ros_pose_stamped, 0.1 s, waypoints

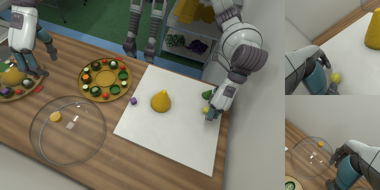R 840 -54 237, 0 0 -100, 100 9 0, 48, tips 21 24 153, 34 92 155, 9 92 154. L 689 560 36, 0 0 -100, -100 5 0, 29, tips 24 -24 134, 24 -93 135, 9 -54 93. Base. Camera 1049 360 624, -47 -15 -87, -35 94 3
right_pose: {position: {x: 0.8396, y: -0.0542, z: 0.2370}, orientation: {x: 0.675, y: 0.738, z: 0.001, w: 0.001}}
right_gripper: {position: 0.0480}
right_thumb: {thumb_x: 0.0214, thumb_y: 0.0239, thumb_z: 0.1532}
right_index: {index_x: 0.0337, index_y: 0.0925, index_z: 0.1546}
right_middle: {middle_x: 0.0087, middle_y: 0.0923, middle_z: 0.1545}
left_pose: {position: {x: 0.6893, y: 0.5604, z: 0.0361}, orientation: {x: 0.688, y: -0.726, z: -0.001, w: 0.002}}
left_gripper: {position: 0.0293}
left_thumb: {thumb_x: 0.0237, thumb_y: -0.0237, thumb_z: 0.1336}
left_index: {index_x: 0.0243, index_y: -0.0927, index_z: 0.1353}
left_middle: {middle_x: 0.0086, middle_y: -0.0541, middle_z: 0.0928}
base: {forward: 0.0000, left: 0.0000, turn_left: 0.000}

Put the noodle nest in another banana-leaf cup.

right_pose: {position: {x: 0.8394, y: -0.0549, z: 0.2371}, orientation: {x: 0.679, y: 0.734, z: -0.002, w: 0.001}}
right_gripper: {position: 0.0482}
right_thumb: {thumb_x: 0.0215, thumb_y: 0.0235, thumb_z: 0.1533}
right_index: {index_x: 0.0337, index_y: 0.0920, index_z: 0.1539}
right_middle: {middle_x: 0.0087, middle_y: 0.0922, middle_z: 0.1545}
left_pose: {position: {x: 0.6894, y: 0.5605, z: 0.0280}, orientation: {x: 0.686, y: -0.727, z: 0.000, w: 0.001}}
left_gripper: {position: 0.0224}
left_thumb: {thumb_x: 0.0242, thumb_y: -0.0283, thumb_z: 0.1336}
left_index: {index_x: 0.0253, index_y: -0.0877, index_z: 0.1353}
left_middle: {middle_x: 0.0086, middle_y: -0.0542, middle_z: 0.0919}
base: {forward: 0.0000, left: -0.0002, turn_left: 0.000}
